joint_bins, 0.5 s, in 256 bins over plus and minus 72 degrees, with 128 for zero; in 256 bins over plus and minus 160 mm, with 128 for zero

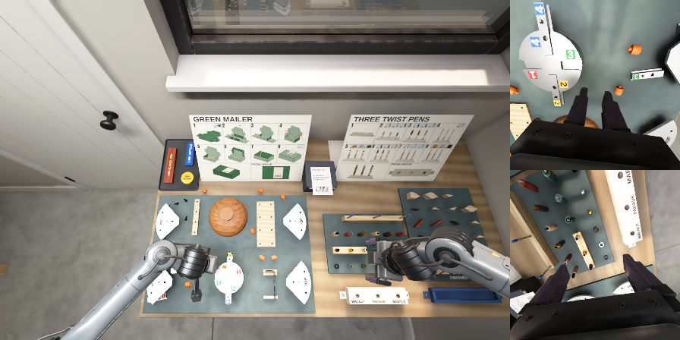R joints 8 77 -54 124 -56 -35 40, 220 -359 1029, 0 0 -100, -99 17 0, 94. L joints -10 30 -35 108 -65 -70 96, 215 164 940, 0 0 -100, 17 99 0, 27. Torso joints 785. Base. Head 0 69. Camera 216 0 1812, 36 0 -93, 0 -100 0

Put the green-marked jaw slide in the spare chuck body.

128 128 128 128 128 128 128 255 141 159 100 132 150 151 50 75 128 128 128 128 128 128
